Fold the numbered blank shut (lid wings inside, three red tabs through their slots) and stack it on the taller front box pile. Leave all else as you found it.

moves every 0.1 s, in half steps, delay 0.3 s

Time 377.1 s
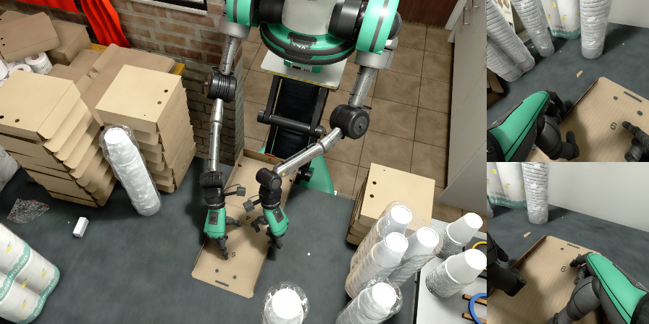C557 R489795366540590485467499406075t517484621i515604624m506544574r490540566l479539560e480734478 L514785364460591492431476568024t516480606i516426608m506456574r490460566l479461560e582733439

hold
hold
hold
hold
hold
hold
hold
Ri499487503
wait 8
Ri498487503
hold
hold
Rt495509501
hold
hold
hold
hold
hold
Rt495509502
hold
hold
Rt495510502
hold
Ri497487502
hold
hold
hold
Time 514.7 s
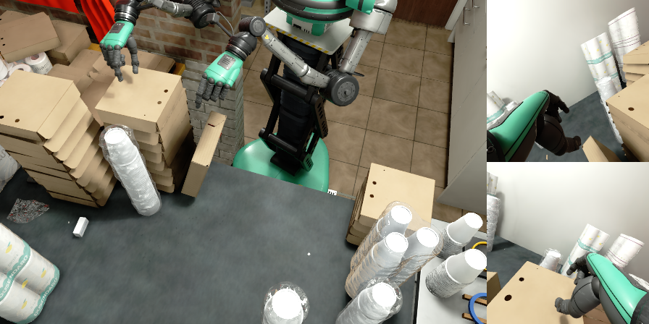C557 R414687449508589455464461415032t515514624i515580626m506543574r490540566l479538559e458704546 L472687424462589474536540584033t515486625i515420626m506457574r490460566l479461560e568706452

R437504521500494500500 L461504529500492500500
R443506520500494500500 L467506525500494500500
R450506518500494500500 L472506521500494500500
R459508515500496500500 L480510517
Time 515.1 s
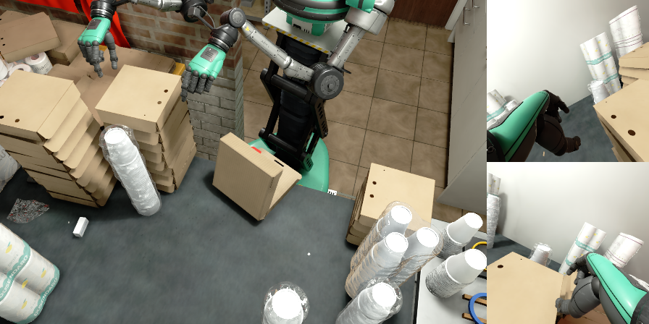C557 R399688454510589456469461413032t515514624i515580626m506543574r490540566l479538559e452697546 L462688430464589472531540586033t515486625i515420626m506457574r490460566l479461560e558703456

R474514508 L487516511500498500500
R488516503499498502500 L494516505500498500500
hold
hold
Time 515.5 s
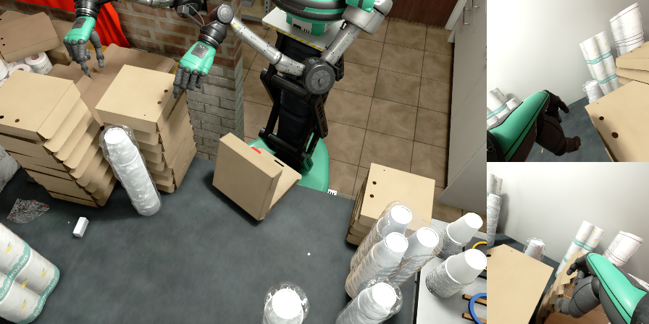C557 R390690457512589456472461413032t515514624i515580626m506543574r490540566l479538559e449693545 L457690434465589471528540587033t515486625i515420626m506457574r490460566l479461560e554702459

hold
hold
R510484497 L543506492e539508467
R522470494t500501500i500499500 L586516484e576524454
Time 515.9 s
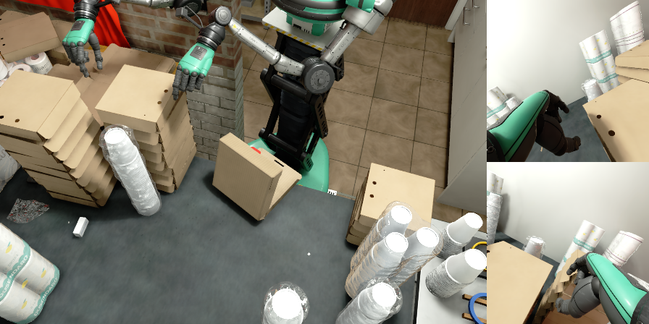C557 R390691457512589456473460413032t515514624i515580626m506543574r490540566l479538559e450693545 L457691434465589471528540587033t515486625i515420626m506457574r490460566l479461560e554702460

R540470490503502500500t500505500i500494499m500500499r500501499l500501499 L607524482e595536466
R552482486503504500500t500502500i500497500m499500500r500501500l500501500 L608532485t500502500i500498500e599538483
R553488485500506500500t500504500i500496500m500500499 L602542490503508500500e613534489
R552490486500506500500t500501500i500499500m500500501r500500501 L595552493503516500500t500502500i500498500
